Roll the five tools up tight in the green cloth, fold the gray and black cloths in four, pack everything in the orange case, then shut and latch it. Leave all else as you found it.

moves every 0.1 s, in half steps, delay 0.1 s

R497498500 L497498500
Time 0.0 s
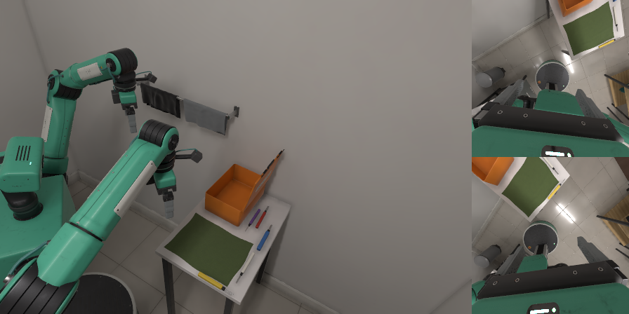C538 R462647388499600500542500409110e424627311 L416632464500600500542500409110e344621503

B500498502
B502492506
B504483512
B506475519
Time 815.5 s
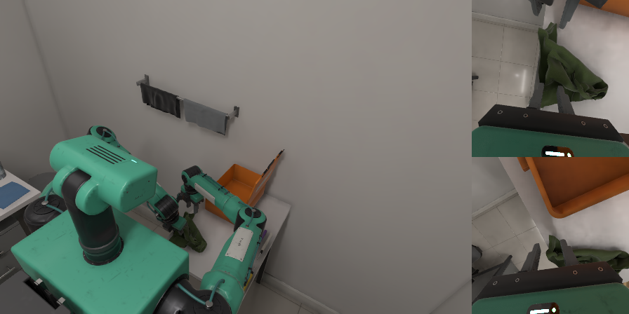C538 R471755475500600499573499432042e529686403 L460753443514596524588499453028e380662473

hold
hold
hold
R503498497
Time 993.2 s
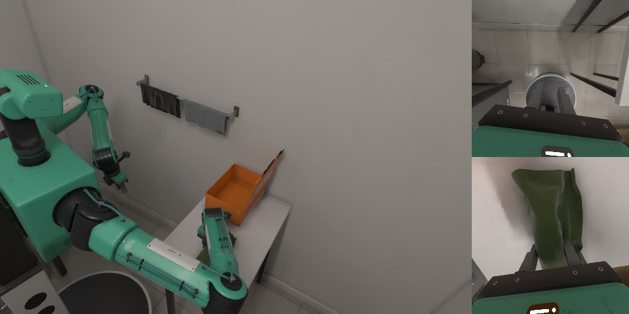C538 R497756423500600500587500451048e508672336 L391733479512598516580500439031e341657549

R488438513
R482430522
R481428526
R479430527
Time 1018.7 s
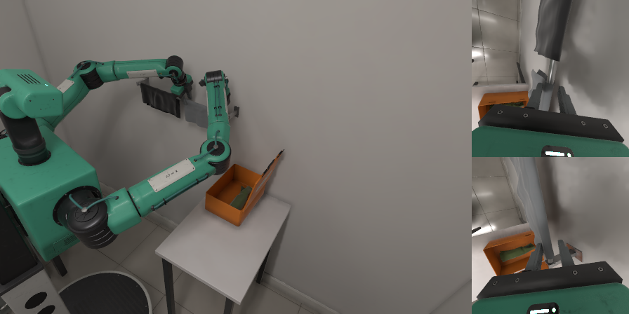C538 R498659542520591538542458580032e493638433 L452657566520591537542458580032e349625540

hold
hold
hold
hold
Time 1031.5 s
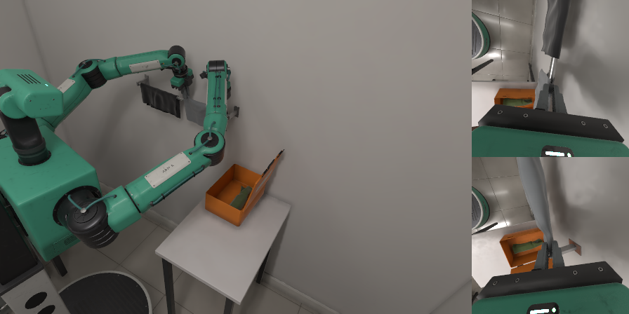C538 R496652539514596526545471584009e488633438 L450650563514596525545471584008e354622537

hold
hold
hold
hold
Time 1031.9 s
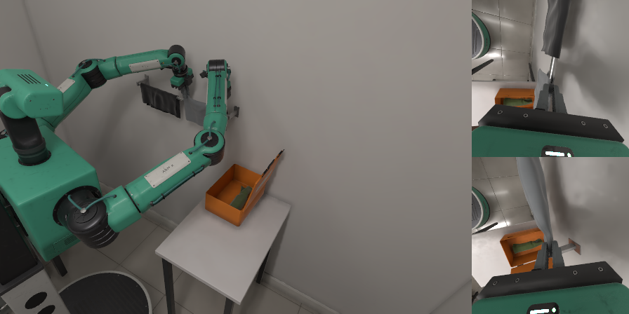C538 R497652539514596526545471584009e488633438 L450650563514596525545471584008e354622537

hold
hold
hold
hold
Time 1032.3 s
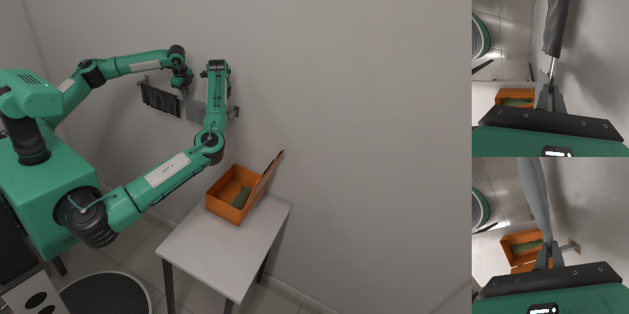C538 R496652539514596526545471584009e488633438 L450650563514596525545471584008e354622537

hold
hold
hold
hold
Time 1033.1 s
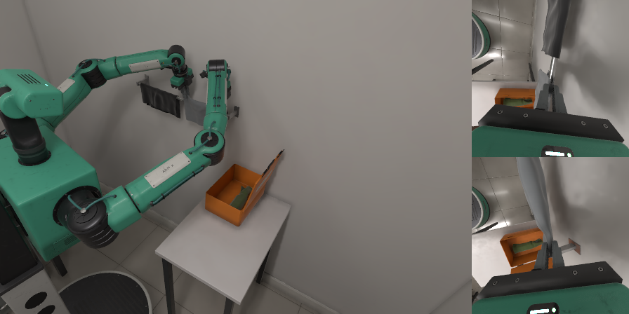C538 R497652539514596526545471584009e488633438 L450650563514596525545471584008e354622537

hold
R494472489 L494472489
R490448482 L490446482501498501500
R487438476e487468499 L488436478
R485440475e489468495 L488442478
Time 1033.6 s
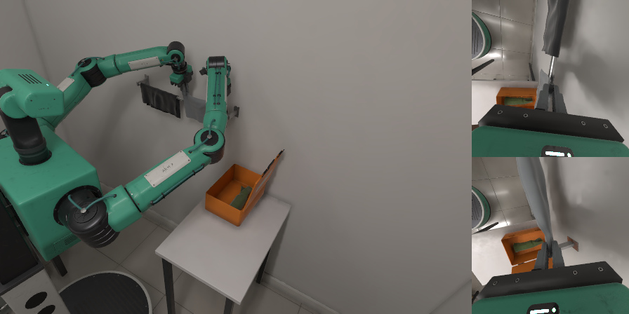C538 R496646537514596526545471584009e487630437 L450644562514596526545471584008e354619536

R482452466e501478487 L484454471
R478466459e512488476 L477466461
R474472455 L474470455
R472476454 L471476453
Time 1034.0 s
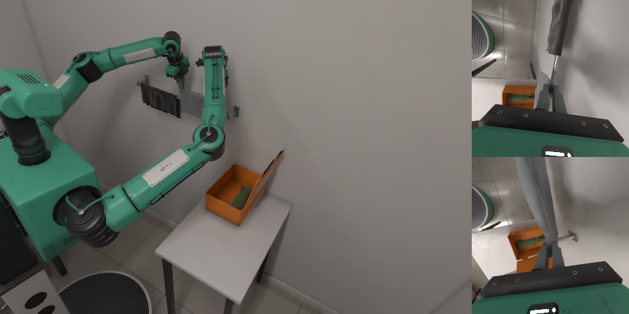C538 R492636531514596526545470584009e488624433 L446634555513596526545471584008e352614534

R469498460500496500500 L466498451499496499500
R470524468497490500500 L461524454499490499500
R470538474496488499500 L459538456496488499500
R468538475497488497500 L459540453496488499500
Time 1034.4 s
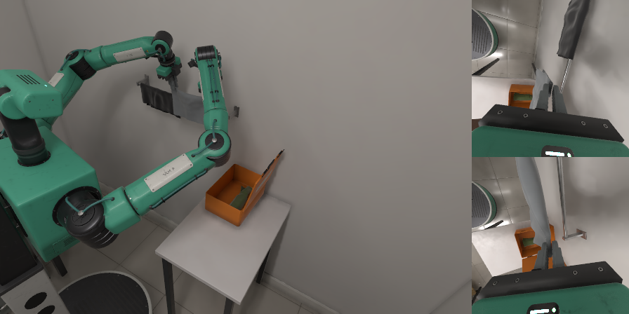C538 R486636522514596526542471586009e493626427 L439634545513595527541470586008e345613536

R468534472497488497500 L459536450496488499500
R470538471496488499500 L459536450496488499500
R476550482497486500500e515528490 L467550460497486500500e476514513
R480564498499484501500e513534495 L472564471499486501500e483518512
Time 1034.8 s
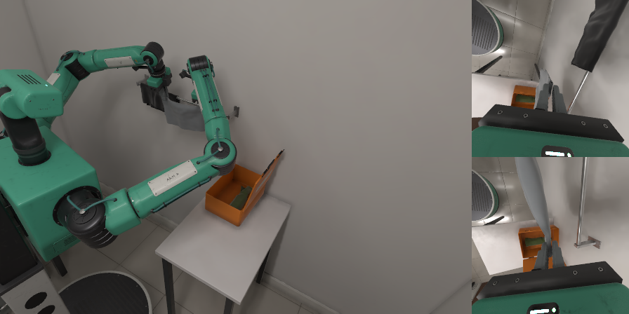C538 R479644517513596525533472590009e498631423 L430642535513596526533472590008e337616539

R482570505500484503500 L475570474499484501500e490524513
R480570503500484503500 L477572475499484501500e493526513
R479568502499484501500 L475570474499484501500
R480568500499484501500 L474568472499484501500
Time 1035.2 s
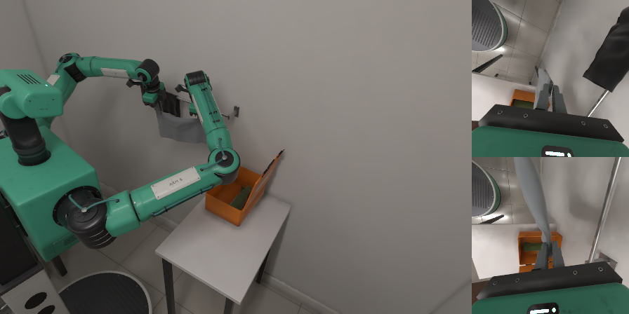C538 R475660517509596526522473594008e501639422 L425658529509596526522472594008e333620542

R482568502500484503500 L474568472499484501500
R482570502500484503500 L474568472500484503500
R482570502500484503500 L477570472500484503500
R482568502500484503500 L477568472499484501500
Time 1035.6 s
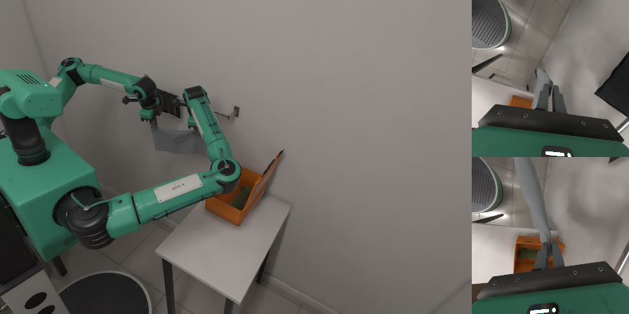C538 R471676518504596526511474596008e503649421 L420673523504596527510473596008e332626544

R480568503500484500500e501536501 L475570474499484501500
R480564503500484500500e500532503 L477564475500484503500
R489538500 L483538483
R497510497
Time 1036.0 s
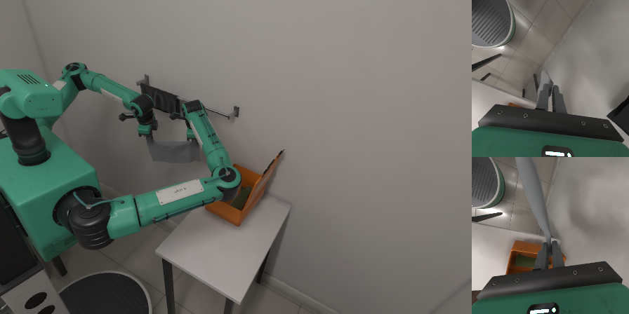C538 R467691519500597526499474597008e504657421 L415689518499596527499473596008e334631546

hold
L500498497
R499498499
hold
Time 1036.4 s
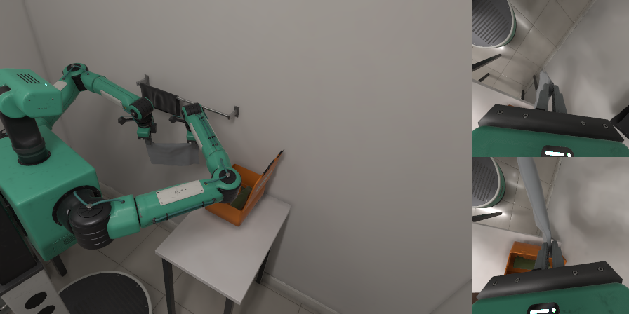C538 R467693519500596526499474596008e504658421 L414690517499596527498473596008e334632546

R499498499500498500500
R499498499
hold
hold
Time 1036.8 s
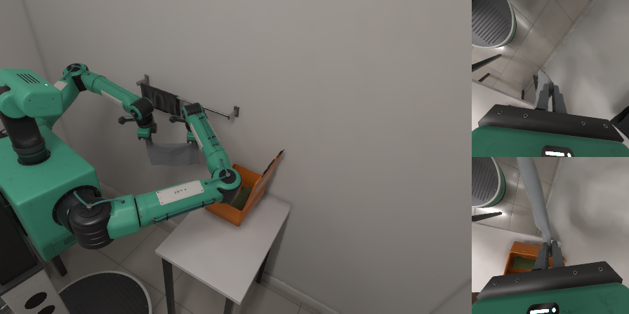C538 R467693519499597526498474596008e504658421 L415691517499596527498473596008e334632546

R499498499
hold
hold
R499498499
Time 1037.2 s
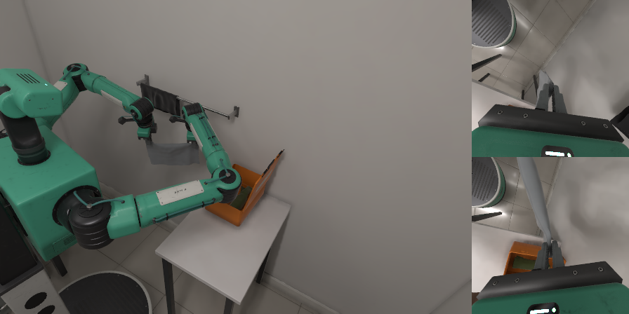C538 R467693519499597526498474596008e504658421 L415691517499596527498473596008e334632546

hold
B500500495
B500500484
B500500469
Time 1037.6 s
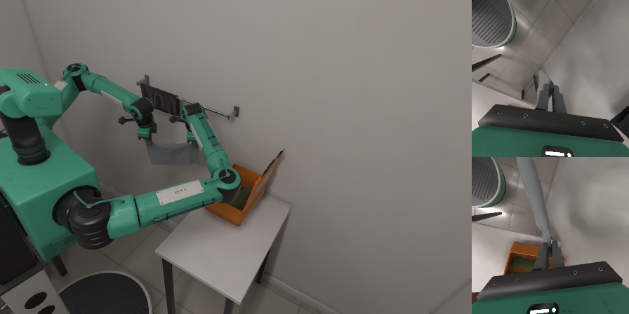C538 R467693519500597526498474597008e504658421 L415691517499596527499473596008e335632546

B500500456
B500500445
B500500436
B500500431
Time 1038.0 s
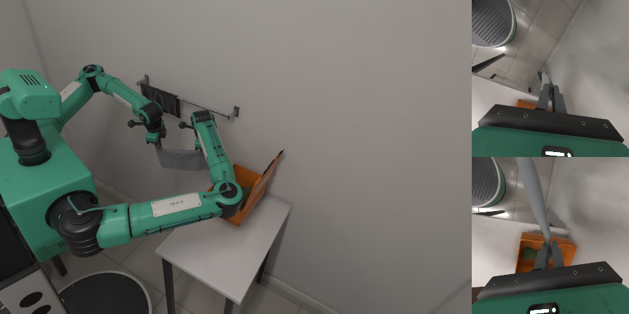C538 R482693503503597526511474596008e505658402 L430691509503596526511473596008e354632548

B500500429
B500500430
B500500434
B500500441
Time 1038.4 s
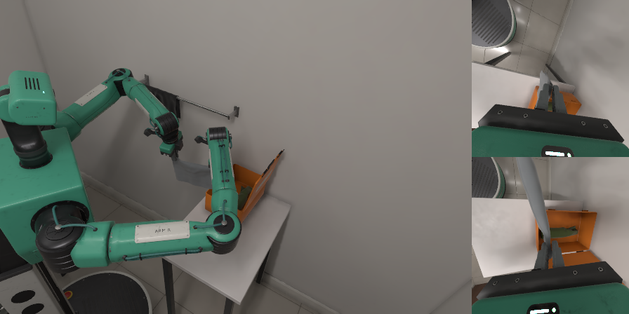C538 R501693474508597525531474591009e503658370 L452691490508596525531473591008e386632545

B500500451
B500500464
B500500479
hold
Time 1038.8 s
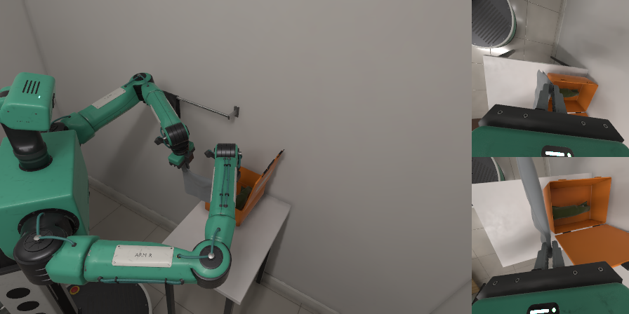C538 R511693451512596523544474586009e496658348 L465690474512596524545473585008e408632539

hold
B500500500
hold
hold
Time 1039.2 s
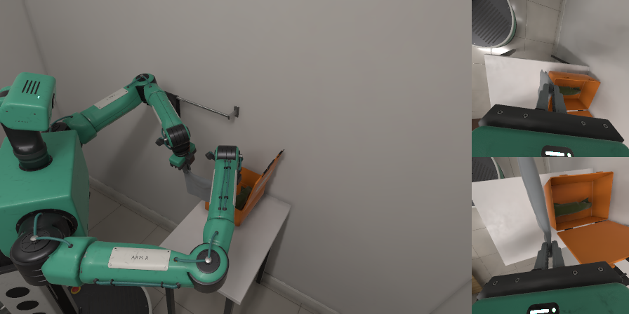C538 R512693449512597523546474585009e496658346 L466690473512596524546473585008e410632538

hold
hold
hold
hold
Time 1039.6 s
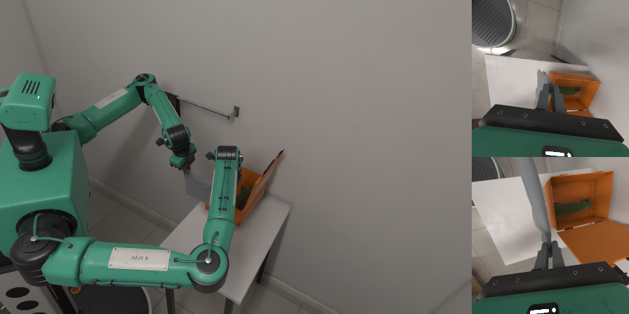C538 R512693449512597523546474585009e496658346 L466690473512596524546473585008e410632538

hold
hold
hold
hold
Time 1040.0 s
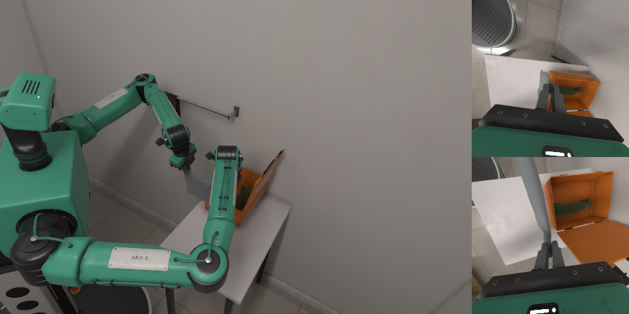C538 R512693449512597523546474585009e496658346 L466690473512596524546473585008e409632538

hold
hold
hold
hold
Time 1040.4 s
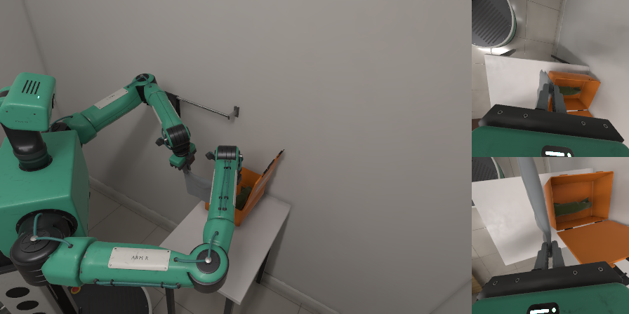C538 R512693449512597523546474585009e496658346 L466690473512596524546473585008e409632538

R499528501 L497528503
R499558504 L497558506
R499570507 L499570507
R499568507 L499568507
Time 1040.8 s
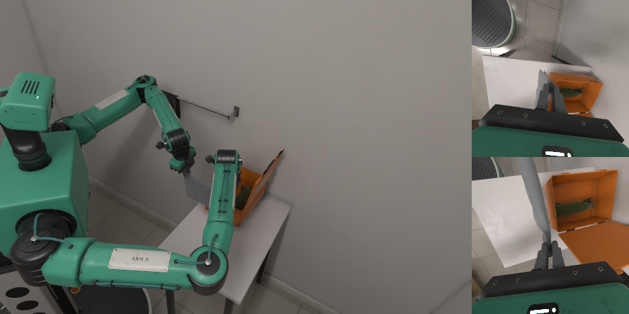C538 R512699449512597523546474585009e496662346 L465697474512596524546473585008e410635539

R497566506 L497568506
R497566506 L497566506499500499500
R497568506e497530509 L496566507e502534507
R499566507 L497566506e504530501
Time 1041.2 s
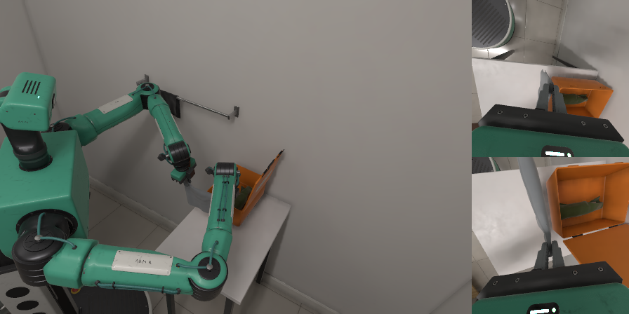C538 R512715451512597523546474585009e495670347 L466713476512596524546474585008e411644540

R499560501500500500500 L497562500
R497556494 L496556496
R497552492 L496554493
R496554490 L494552492
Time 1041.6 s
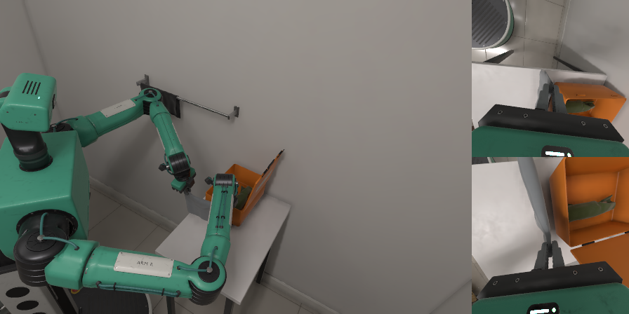C538 R512729452512597523546474585009e494676347 L465727476512596523545474585008e412651540

R490542482506500497500 L488542480503500497500
R482534469508500494500 L482534469507500496500
R479528464510500496500 L479530464510500496500
R479528464510500496500 L478528462511500494500
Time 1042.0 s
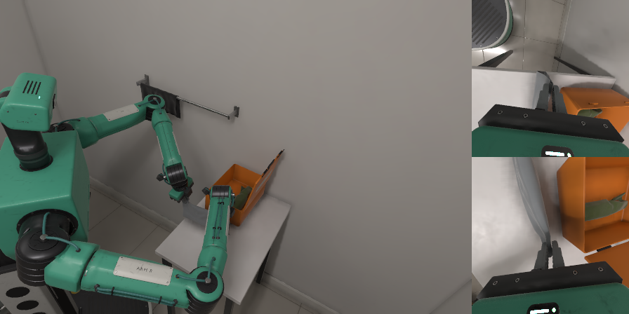C538 R510739448514596526545471584009e493682341 L463737472514596526545471584008e416657537

R482526466511500494500 L479526467511500494500
R482524469511500494500e489512454 L481522471511500494500
R482522469510500496500e488512455 L482520472510500493500
R482520469511500494500 L481520471510500493500
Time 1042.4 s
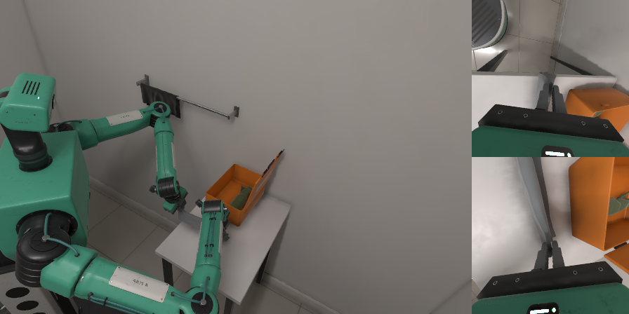C538 R506745440518593533544462582009e490686330 L459743465518592534543462582008e424661529

R482520469511500494500 L482520469510500496500
R484520471511500494500 L482520469510500496500
R484520473510500496500 L484518473511500494500
R482518475510500496500 L485518475511500494500
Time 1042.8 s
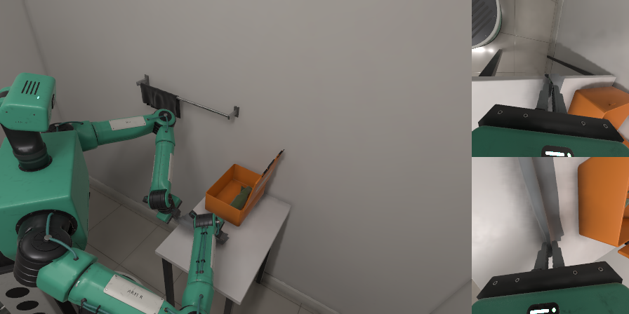C538 R502750434522589541542453578009e487690319 L456748458522589541541454578008e430666521

R485516475510500493500 L484518476511500494500
R485516475510500493500 L484516476511500494500
R484516476511500494500 L484516476511500494500
R485516475511500494500 L484516476511500494500
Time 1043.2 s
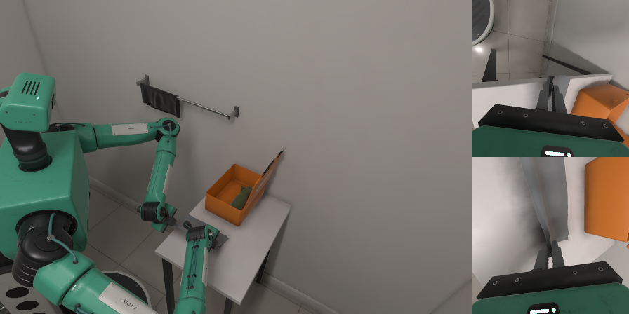C538 R499754428526584548539446574009e482693310 L453752453525584548539445574008e436670511

R487512479510500496500 L487512479508500494500
R488510483508500494500 L487510482507500496500e515508464
R488510483508500494500 L488510483507502496500e513510460
R488508483507500496500 L488508483507500496500
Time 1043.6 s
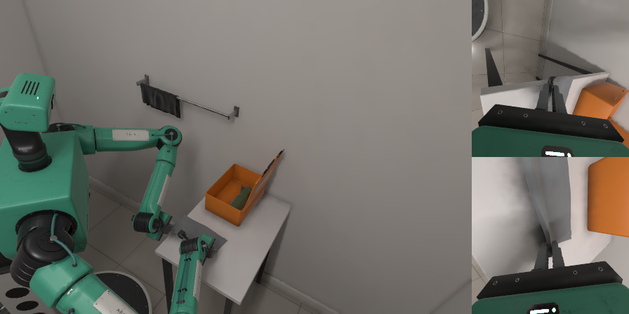C538 R497757423529579554537439570009e477696303 L450756448529579554537439570008e440674502

R488508483508500497500 L488508483507500496500e512508462
R490508485508500497500 L490508485507500496500e513502457
R493504490 L493504490506500497500e509498473
hold
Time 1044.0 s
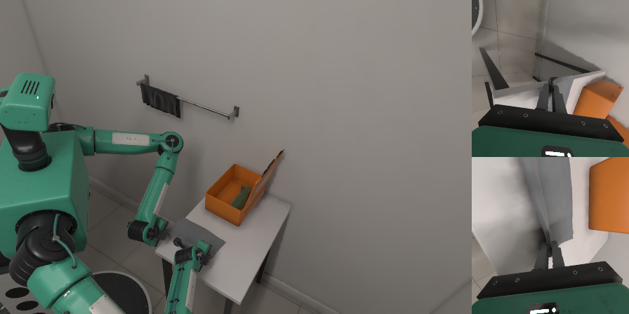C538 R494760419531575559535434566008e473698297 L448758444531575558535434566008e443676493

hold
R499498501
hold
hold
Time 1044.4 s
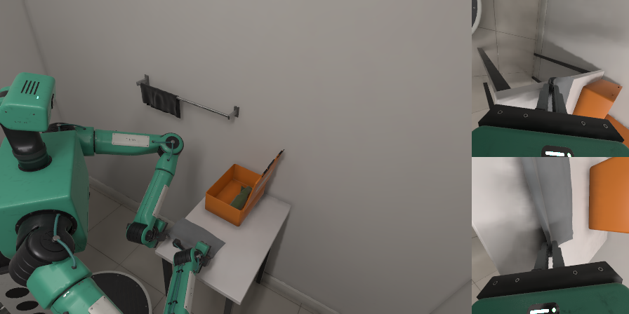C538 R494760419531574559535433566008e473698296 L448758443532574559535433565008e443676492

L497498500
hold
L497496503
L499496504500500500506
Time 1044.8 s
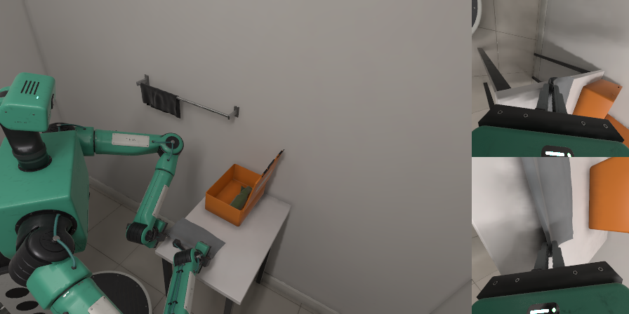C538 R494760419531574559535433566008e473698296 L448758443532574559535433565008e443676492

L500496503
L499494501500500500509
L499494501
L496492496e504488496
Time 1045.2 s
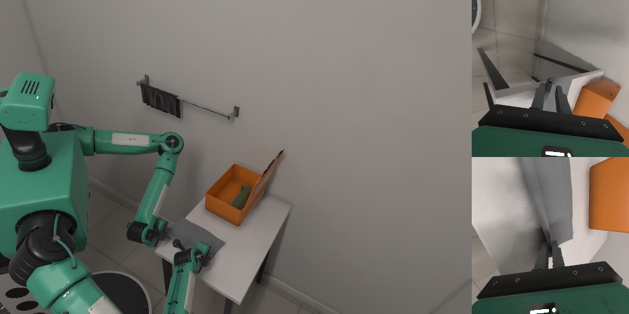C538 R494760419531574559535433566008e473698296 L448757444531574559535433565021e443675493

L488484486e511474477
L484478476e513470469
L484478473e512474467
L488478483497504506497e507470484
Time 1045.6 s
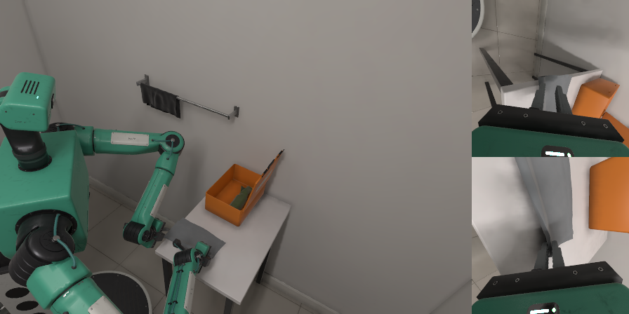C538 R494760419531574559535433566008e473698296 L446754440532574559535433565021e445671488

L496480496492514514500e499464516
L502482504491522521500
L502484507492524523500
L504482507491524521497
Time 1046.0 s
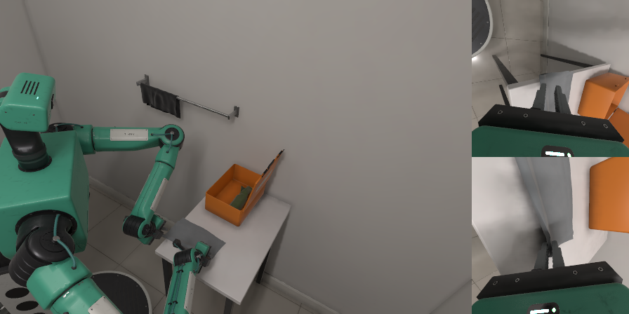C538 R494760419531575559535433566008e473698296 L446750439529581552550441563018e445663490

L503482506489524523500
L503482506489522523497
L503482506491522521500
L503488508492524520500
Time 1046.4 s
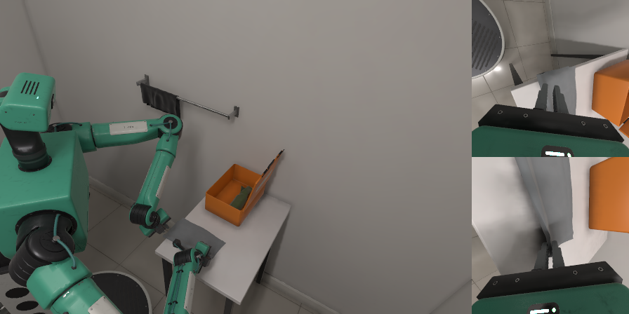C538 R494760419531574559535433566008e473698296 L447746440523589540570456556012e442657499

L507496513492528517500
L510502513492528514497
L510504513493528513500
L509504514493528513500
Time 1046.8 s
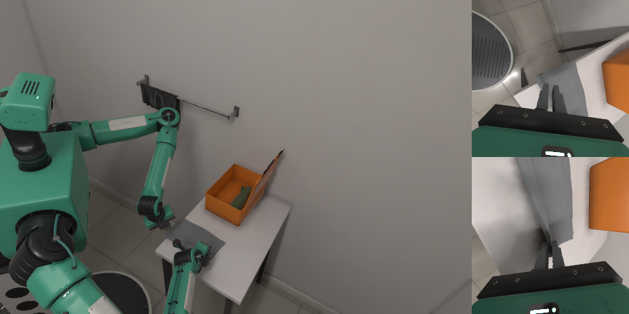C538 R494760419531574559535433566008e473698296 L449745442519593531585469542009e439654507

L509504514493528513500
L509504514493530513497
L510504513493530513500
L510504513493528513497
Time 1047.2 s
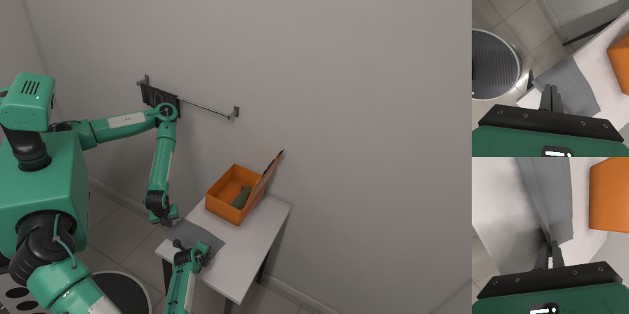C538 R494760419531574559535433566008e473698296 L452747445515596522595480522001e435653514

L510504515492528514500
L509504514492528514500e485492522
L509504514492528511500
L509508511493528510500
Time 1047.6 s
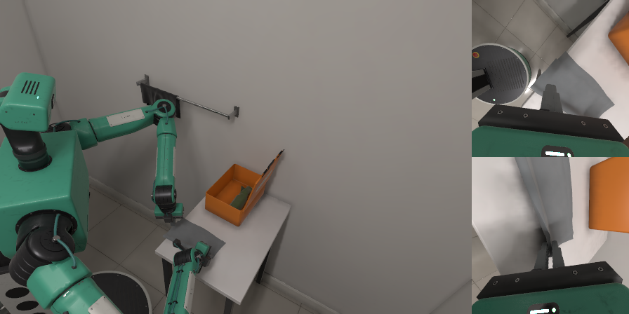C538 R494760419531574559535433566008e473698296 L455748448509599514600491502000e431651520

L504516510495528509500
L504520507493528507500
L504522507492528506500
L504522507492528506500
